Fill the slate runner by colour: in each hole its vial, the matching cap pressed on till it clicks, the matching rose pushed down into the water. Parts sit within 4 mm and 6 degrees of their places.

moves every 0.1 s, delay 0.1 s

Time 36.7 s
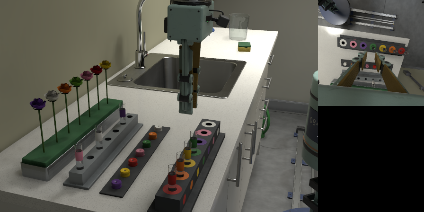C522 R516597493500600500467499406034e595445551

R459508542
R459509542
R459508542
R459509541500499501500
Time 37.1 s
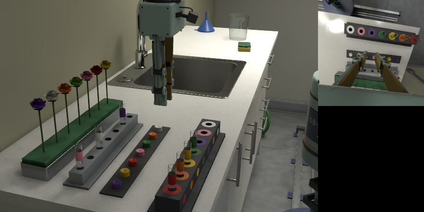C522 R500599510501600500468500405034e585448558

R459509542
R460509542
R463511539
R466511534
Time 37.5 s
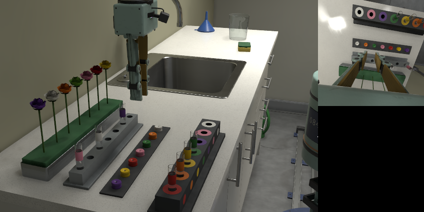C522 R484603527501600499469499405034e574454566

R475511525
R485510516
R493508507502499502500
R497506502
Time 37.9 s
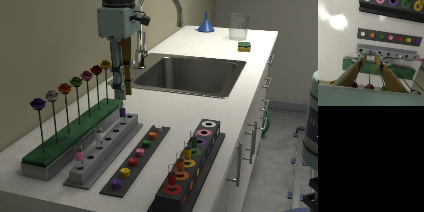C522 R473607538501600499469499405034e566459571

R500504499501500501500
hold
hold
R500500500
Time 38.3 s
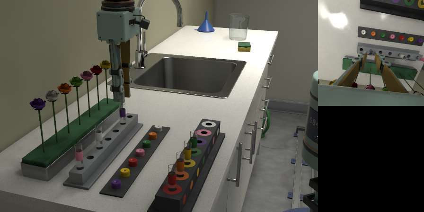C522 R472609539500600500469500405034e566459571

hold
hold
R500510500
R500520500
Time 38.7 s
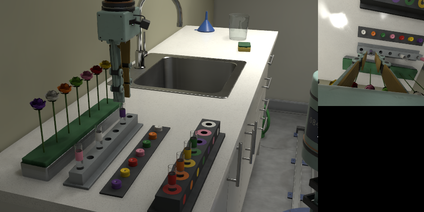C522 R472609539500600500469500405034e566459571

R500524500
R501518500
R500511500
R500506500
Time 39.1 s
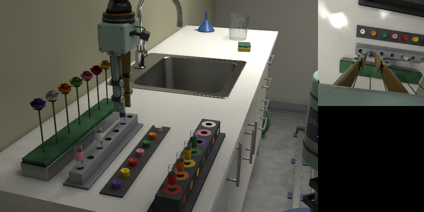C522 R473617539500600500469500405034e563463569

R500502500
R500500500500500500466
hold
hold
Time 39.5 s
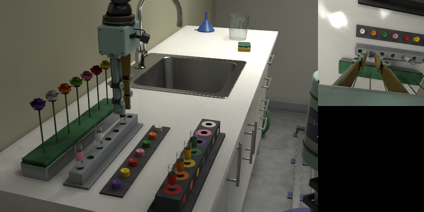C522 R472619539500600500469500405032e562463569

hold
hold
hold
hold
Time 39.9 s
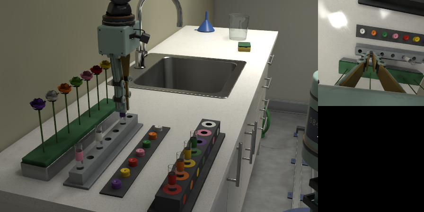C522 R472618539500600500469500405009e562463569

hold
R500489500
R500478500
R501466500
R502465498
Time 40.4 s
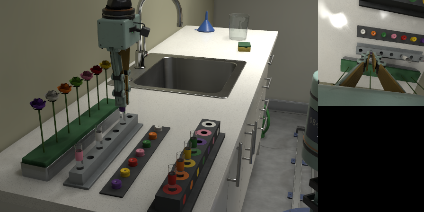C522 R472612539500600500469500405009e564461570

R512469492
R523477485
R534488477
R543494471
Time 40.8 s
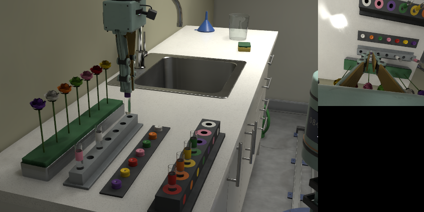C522 R479601535499600500469500405009e572454570

R546498469500501499500
R547500469
R547501469
R546502469
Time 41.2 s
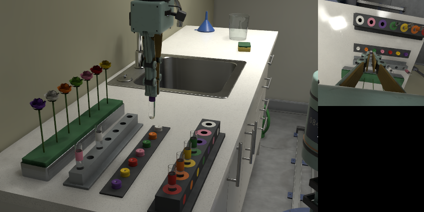C522 R498600522498600501468500405009e584447564

R546502469499501498500
R545503470
R542504472
R537505475
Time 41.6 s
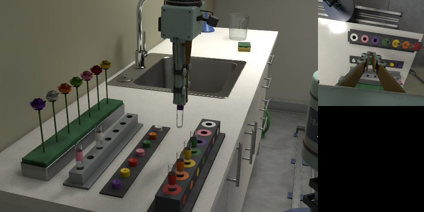C522 R516601509498600500467500406009e594443559

R526507482
R516507489
R507506495
R502504498
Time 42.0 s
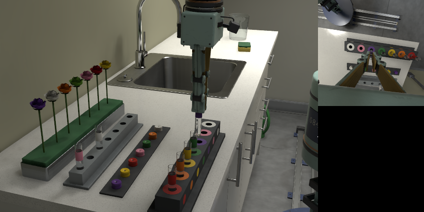C522 R526604502499600500467500406009e599442554

R500503500
hold
R500501500
hold
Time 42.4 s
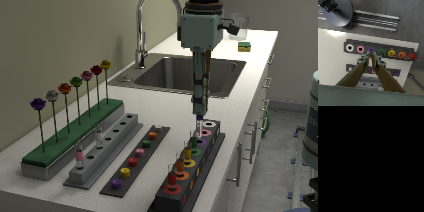C522 R527605502500600500467500406009e598442554

hold
R500506500
R500513500
R499521500
R499524500
R500522500
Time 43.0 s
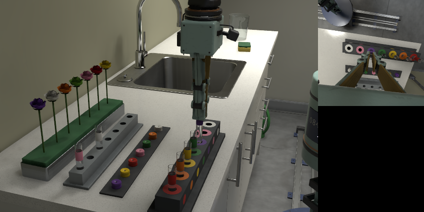C522 R526610502500600500467500406009e596444552

R501518500
R500510500
R499505500500501500524
R500501500
